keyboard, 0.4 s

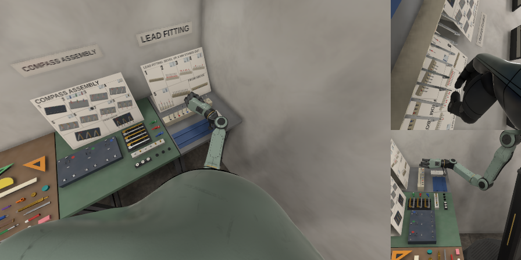R -8 603 653, -8 12 99, -95 -31 -4, 1, tips 22 42 129, 24 71 131, 8 53 89, -14 48 80. Base. Head 14 56. Camera 1531, 0 83 56, 100 0 0

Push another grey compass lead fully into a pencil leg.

> k14 q1 j1 x1 thumb 0 7 0 index 1 -7 0
